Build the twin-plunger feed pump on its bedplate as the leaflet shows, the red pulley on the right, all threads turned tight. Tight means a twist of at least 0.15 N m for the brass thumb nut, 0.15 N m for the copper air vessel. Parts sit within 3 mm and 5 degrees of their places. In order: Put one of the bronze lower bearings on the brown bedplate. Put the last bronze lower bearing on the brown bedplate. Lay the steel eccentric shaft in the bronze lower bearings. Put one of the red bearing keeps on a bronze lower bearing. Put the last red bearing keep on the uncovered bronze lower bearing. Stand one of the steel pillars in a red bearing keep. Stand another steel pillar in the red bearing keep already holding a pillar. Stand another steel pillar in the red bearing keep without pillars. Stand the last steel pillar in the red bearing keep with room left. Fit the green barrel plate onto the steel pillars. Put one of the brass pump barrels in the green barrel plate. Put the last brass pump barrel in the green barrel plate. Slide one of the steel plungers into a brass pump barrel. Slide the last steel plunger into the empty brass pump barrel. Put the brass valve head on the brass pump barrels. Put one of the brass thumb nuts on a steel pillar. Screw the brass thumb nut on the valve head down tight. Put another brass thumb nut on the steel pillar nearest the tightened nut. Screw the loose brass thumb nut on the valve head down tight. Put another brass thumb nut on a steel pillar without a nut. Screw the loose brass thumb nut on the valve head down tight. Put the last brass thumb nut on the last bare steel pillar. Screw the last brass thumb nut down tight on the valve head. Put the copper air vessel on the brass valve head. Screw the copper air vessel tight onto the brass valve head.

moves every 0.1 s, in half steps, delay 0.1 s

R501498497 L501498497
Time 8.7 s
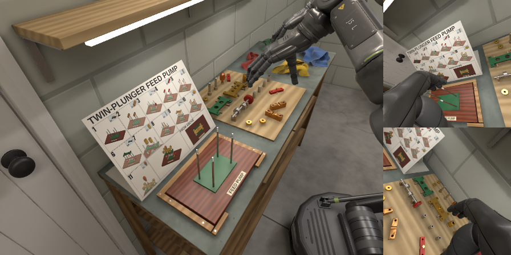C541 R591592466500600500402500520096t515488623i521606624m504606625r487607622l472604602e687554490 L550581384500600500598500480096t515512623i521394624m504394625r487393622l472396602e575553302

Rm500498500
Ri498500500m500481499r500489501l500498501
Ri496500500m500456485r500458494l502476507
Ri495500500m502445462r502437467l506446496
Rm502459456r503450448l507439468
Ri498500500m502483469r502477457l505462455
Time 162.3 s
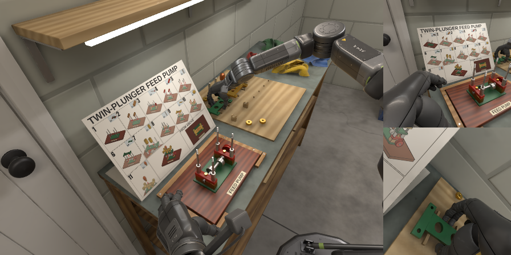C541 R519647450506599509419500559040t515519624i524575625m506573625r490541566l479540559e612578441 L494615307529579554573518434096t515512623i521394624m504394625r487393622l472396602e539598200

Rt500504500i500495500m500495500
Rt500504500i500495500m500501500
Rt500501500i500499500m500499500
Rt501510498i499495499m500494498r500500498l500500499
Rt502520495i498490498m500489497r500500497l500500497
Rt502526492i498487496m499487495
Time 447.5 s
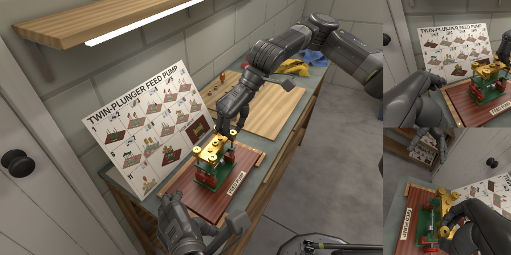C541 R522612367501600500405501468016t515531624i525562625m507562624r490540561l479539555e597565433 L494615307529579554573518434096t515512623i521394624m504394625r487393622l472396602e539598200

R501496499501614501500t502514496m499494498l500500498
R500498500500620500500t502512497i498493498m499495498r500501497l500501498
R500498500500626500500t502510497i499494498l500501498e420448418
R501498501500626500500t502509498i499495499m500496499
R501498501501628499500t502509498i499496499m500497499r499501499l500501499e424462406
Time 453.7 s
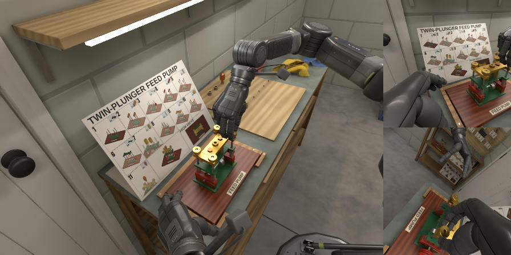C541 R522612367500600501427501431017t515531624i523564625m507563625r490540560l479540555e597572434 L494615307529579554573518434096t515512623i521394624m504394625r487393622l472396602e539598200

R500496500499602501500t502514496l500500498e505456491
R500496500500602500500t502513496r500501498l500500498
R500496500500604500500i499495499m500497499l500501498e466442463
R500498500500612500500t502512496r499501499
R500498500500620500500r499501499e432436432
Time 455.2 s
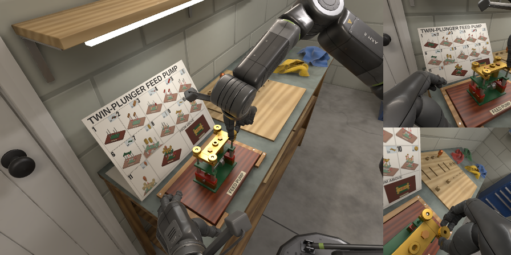C541 R522612366499600500544500590017t514531624i524563625m506563624r490543556l478542551e569541390 L494615306529579554573518434096t515512623i521394624m504394625r487393622l472396602e539597200

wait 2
Rt503511497i499496499m500497499
Rt501504499i500498500m500499500
Rt500499500i500501500m500501500
Rt500499500m500502500
Rt500499500i500502500m500502500
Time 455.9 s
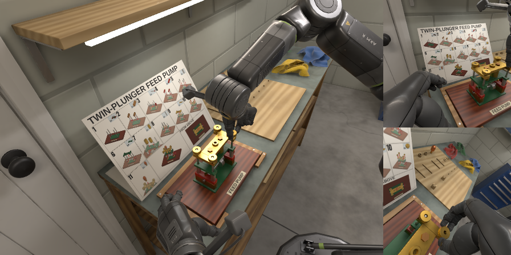C541 R522612367500600501545500589018t514529624i524563625m506562624r490543556l478542551e569541390 L494615307529579554573518434096t515512623i521394624m504394625r487393622l472396602e539597200

R503498500t501499500i500503500m500503500
hold
Rt501499500
R503498500500496500500
R501498501499458501500r500499501l500499501
R501498501499414501500i500501501m500501501r500499502e531480528
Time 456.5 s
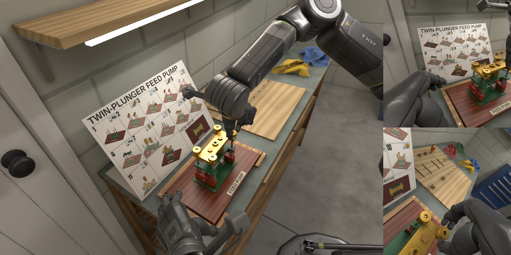C541 R522612367500600500545499589024t514527624i524566625m506566624r490543556l478542551e569541390 L494615307529579554573518434096t515512623i521394624m504394625r487393622l472396602e539597200

R503498503500382500500t501499500i500502501m500502501r500498506l501498505
R504498501500374500500r500499504l500499504
R504496501500374500500i500501500r500499506l501499506e558496578
R501496501500374500500r500499505
R501496501501372501500r500498503l501499503e572522596
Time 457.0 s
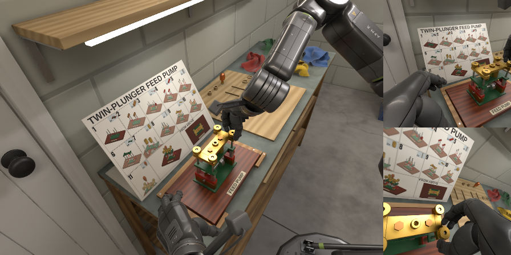C541 R522612367500600500451500587027t515526624i524568626m506568625r490541563l478540557e582539406 L494615307529579554573518434096t515512623i521394624m504394625r487393622l472396602e539597200

R501500501499374501500r500500502
R503500503499378501500r500500501l500500501e575552596
R503500503500384500500l500500501
R501498501500392500500
R501498501499400501500
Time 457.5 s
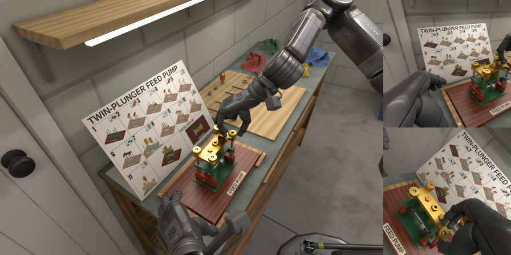C541 R522612367500600501401500514027t515526624i524568626m506568625r490540566l479539559e595547424 L494615307529579554573518434096t515512623i521394624m504394625r487393622l472396602e539597200

R500498503497408500500
R500498503497410500500
R500498500499410499500e485576522
R500498500500408500500e467592513 Le497502503
R501500501500398500500e448602501
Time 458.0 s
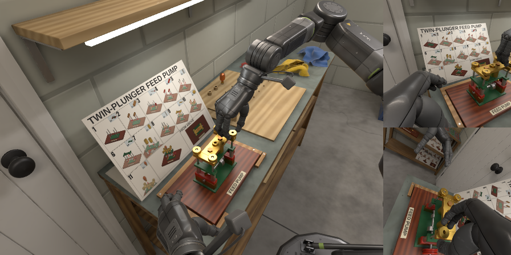C541 R522611367500600501420500440027t515526624i524568626m506568625r490540566l479539560e600562433 L494615307529579554573518434096t515512623i521394624m504394625r487393622l472396602e539597200

R501500501500386500500
R503500500499378499500
R503498497500380500500
R503498497500420500500
R503498497500462500500
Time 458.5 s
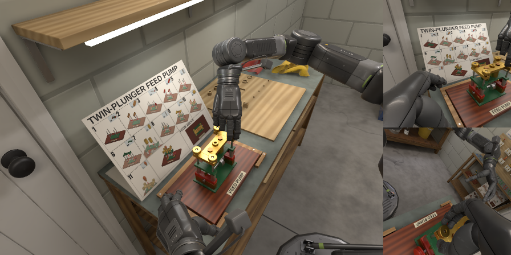C541 R522611367500600500499500400027t515526624i524568626m506568625r490540566l479539560e584578428 L494615307529579554573518434096t515512623i521394624m504394625r487393622l472396602e539598200

hold
hold
hold
Rt500505500i500494500m500495500
R500500500
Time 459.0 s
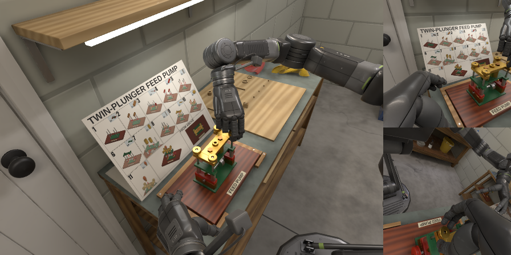C541 R522611367500600500515500401027t515526624i524568626m506568625r490540566l479539560e581579425 L494615307529579554573518434096t515512623i521394624m504394625r487393622l472396602e539597200

hold
R503500500500508500500t500504499i500498499m500498499
R504498501500546500500t501509497i499496498m500497498r500500497l500500498e536488525
R503498503501588501500t501510497i499495498m500496498l501500497
R503498503501612501500r500500497
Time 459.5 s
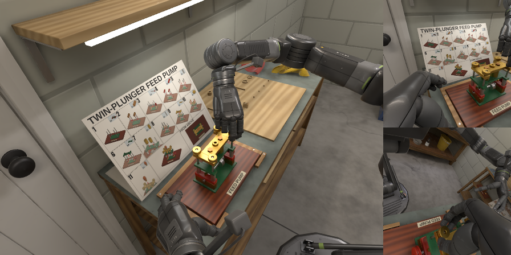C541 R522612367500600500505500400018t515530624i524563625m506563625r490540565l479539559e583578427 L494615307529579554573518434096t515512623i521394624m504394625r487393622l472396602e539598200

R503496500499614501500t502510497i499494498m500495498r500500497l501501497e569466534
R501496501499608501500t502512497i499493498r500500497
R501496501499602501500t502514496i499492498m500494498r500500497l500500498
R501498499499600501500r500500497l500500498e523454499
R501498499499600501500t502515496i498491498m500493498l500500498
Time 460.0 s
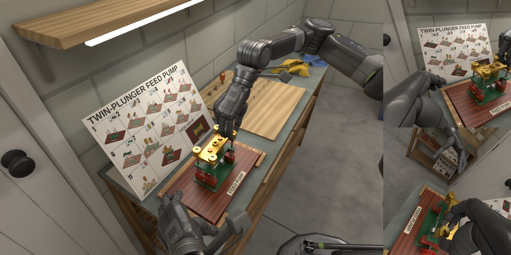C541 R522612367500600501420501440016t515531624i524563625m506562624r490540560l479540555e598568434 L494615307529579554573518434096t515512623i521394624m504394625r487393622l472396602e539598200

R501496499500600500500t502514496i498492498r500501498l500501498
R500498500500606500500t502513496m500494498r500501498l500501498e466442463
R500498500500614500500t502511497i499494498m500495498
R500498500500620500500t502509498i499495499m500497499r499501499l500501499e431440431
R501498501500624500500t501508498i499496499m500498499l500501499
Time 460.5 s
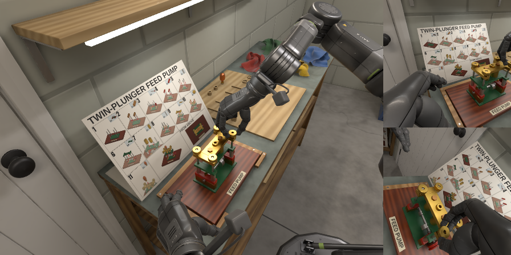C541 R522612367500600500402500522016t515530624i524562625m506562625r490541557l478541552e590556425 L494615307529579554573518434096t515512623i521394624m504394625r487393622l472396602e539598200

R501498501500628500500r500502499e417456407
R501498501501628499500t502507498i499497499m500499499e422462404
R503500500501628499500i500498499r500501500e437446391
R503500500501628499500m500499500l500500501e453438383
R503498500501628499500t503509498i500497499m500498500e463448390
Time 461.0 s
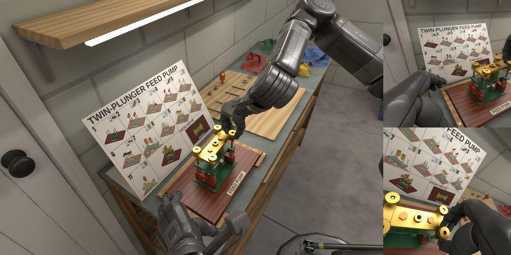C541 R522612367499600500469500595017t514529624i524562625m506562624r490543556l478542551e574544402 L494615307529579554573518434096t515512623i521394624m504394625r487393622l472396602e539598200

R501498501500628497500t503512497i499496499m500497499
R501498501499604499500t503513497m500496498l501500500
R503500503499560499500t503512497i499495499m500495498
R503498503
Rm500496499l500500499
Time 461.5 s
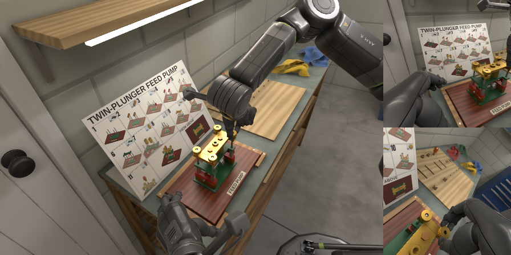C541 R522612367499600501544500590017t514530624i524562625m506562625r490543556l478542551e568543391 L494615306529579554573518434096t515512623i521394624m504394625r487393622l472396602e539598200

Rt504510498i499497499
Rt503507498i499498499m500498499
Rt501503500i500499500m500499500l500500501
Rt499500500i501500500m500501500
Rt500499500i500501500
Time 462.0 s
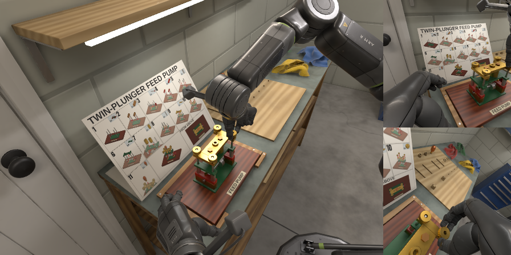C541 R522612367499600501545499589019t514528625i524562625m506562625r490543556l478542551e568543391 L494615307529579554573518434096t515512623i521394624m504394625r487393622l472396602e539598200

Rt500499500i500502500m500502500
Rt501498500i500503500m500503500
Rt501497500i500504500m500504500
hold
Rt500499500i500503500m500502500r500499502l501498502
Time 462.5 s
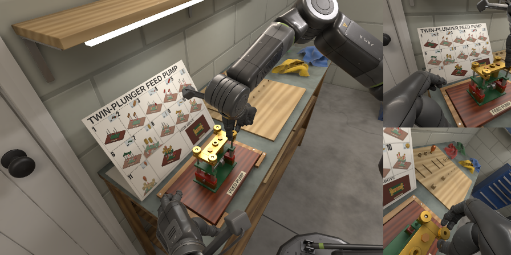C541 R522612367500600500545500589025t514525625i524566625m506566625r490543557l478542552e568543391 L494615307529579554573518434096t515512623i521394624m504394625r487393622l472396602e539598200

Rr500497504l500499503
R503498500500492500500t501501500m500501500r500498506l501498505
R503498500500454500500r500499504l500500503e515488511
R503498503500410500500l500500503
R503498503500382500500r500500502l500500502e546478550
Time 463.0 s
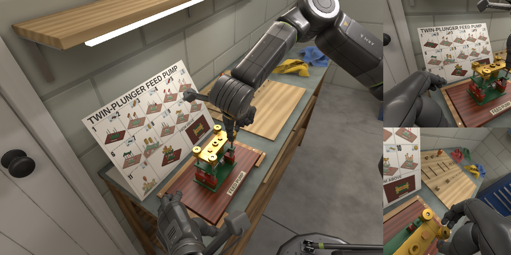C541 R522612367500600500520500598027t515525625i524568625m506568625r490540563l478540557e571541393 L494615307529579554573518434096t515512623i521394624m504394625r487393622l472396602e539598200

R503496503499374501500r500500502
R501498501499374501500r500500502e560498580
R501498501500374500500r500500502l501500501
R501498501500374500500e570526595
R501498501500374500500
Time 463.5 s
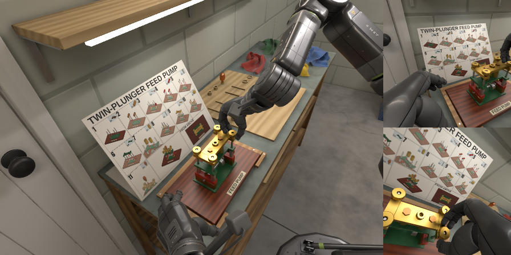C541 R522612367500600500433500574027t515525625i524568625m506568625r490540565l479540559e582540408 L494615307529579554573518434096t515512623i521394624m504394625r487393622l472396602e539598200

R503498503499378501500l500499501e575554593
R503498503499382501500
R503498503499390501500
R500498503499400501500e537552545
R499500501499406501500
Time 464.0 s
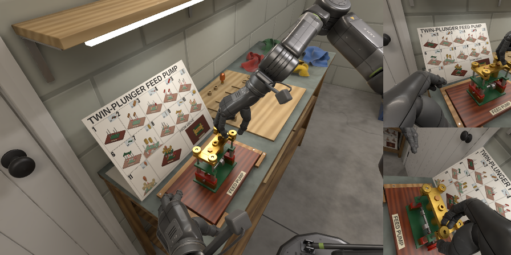C541 R522612367500600501403500477027t515525625i524568625m506568625r490540566l478539560e599555430 L494615307529579554573518434096t515512623i521394624m504394625r487393622l472396602e539598200

R500498500497410500500e502558524
R500498500499410499500e483582522
R500498500499406499500e462600511
R501498501500394500500e446596497
R503502500500386500500
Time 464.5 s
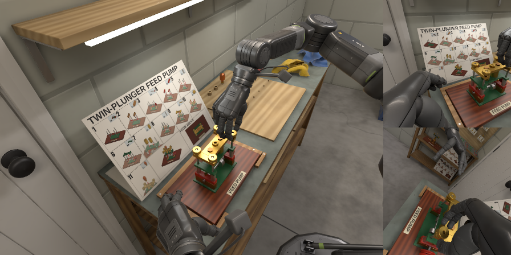C541 R522612367500600500439500421027t515526625i524568625m506568625r490540566l478539560e597569434 L494615307529579554573518434096t515512623i521394624m504394625r487393622l472396602e539598200

R501498499500378500500
R503498497500388500500
R503498497500426500500
R503498500500470500500
hold
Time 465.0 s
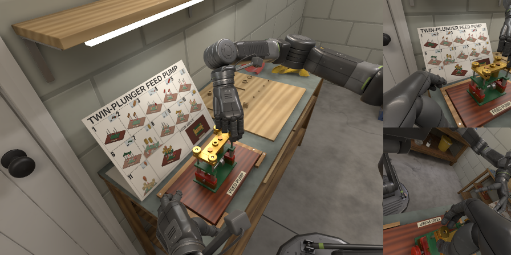C541 R522612367500600500515500401027t515526625i524568625m506568625r490540566l478539560e581580426 L494615307529579554573518434096t515512623i521394624m504394625r487393622l472396602e539598200

hold
Rt500502500i500499500m500499500
Rt500505500i500495500m500495500
Rt500505500
R503498500500508500500t500502500i499500500m500499500
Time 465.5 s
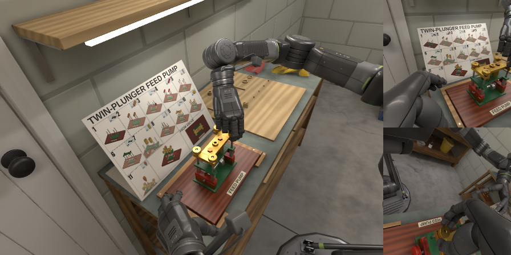C541 R522612367500600500515500401021t515528625i524565625m506565625r490540566l478539560e580580425 L494615307529579554573518434096t515512623i521394624m504394625r487393622l472396602e539598200

R503498500500546500500t500507498i499498499m500498499r500500499l500500499e535490524
R501498501501590501500t501513496i499495498m500495498r500500497l501500497
R503498503500612500500t502517495i499492498m499493498
R503498500499614501500i499492498m499494497r500500497l501501497e572466537
R503498500499606501500i499491498m500493497r500500497l501501497
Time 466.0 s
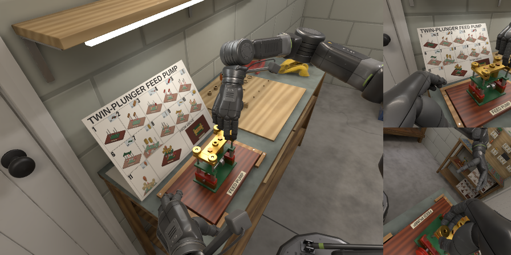C541 R522612367501600501452501412016t514532624i524564625m506562624r490540563l479539557e593576433 L494615307529579554573518434096t515512623i521394624m504394625r487393622l472396602e539597200

R501496499499602501500m500495498
R501496499499600501500t503513496r500500497l500500498e520458502
R501496499500598500500t504513496i498493498m500496499l500500498
R501496499501600501500t504511497i499494498m500498499r500501497l500500498e485448478
R501498499501606501500t504510497i499495498l500501498e466440463
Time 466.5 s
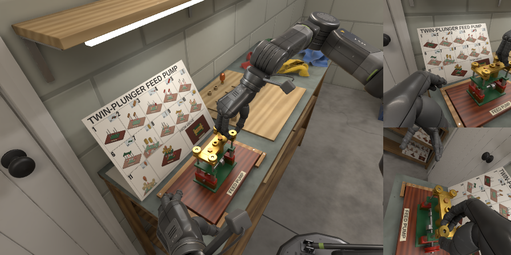C541 R522612367501600500403501476016t514532624i524564625m506562624r490540559l479540553e598565433 L494615307529579554573518434096t515512623i521394624m504394625r487393622l472396602e539597200

R501498499501614501500t504509498i499495499m500499500
R500496497500620500500t503508498r500501499l500501499e429440432
R499498499500626500500t503510498i499494499m500498500l500501499
R500498500501630499500r499501499e413456406
R500498500503628497500t504509498i499496499m500499500r499501499e421458400
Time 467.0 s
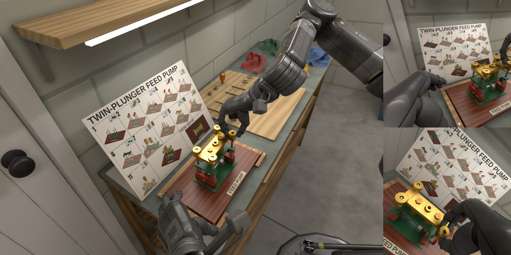C541 R522612367500600499419501559017t514530624i524563625m506562625r490542557l478541551e586554422 L494615307529579554573518434096t515512623i521394624m504394625r487393622l472396602e539598200

R501498499503628497500t504507498i499498499m500501500e439438387
R500498500503626500500t504505498m500502500r500501501l500500501e455432383
R501498501503628500500t504504499i500499499r500500502l501499502e464440383
R501498501501630499500t504506499i500498500r500499503l501499503e463472404
R501498501501602499500t504511497i499496499m500497499l501499501
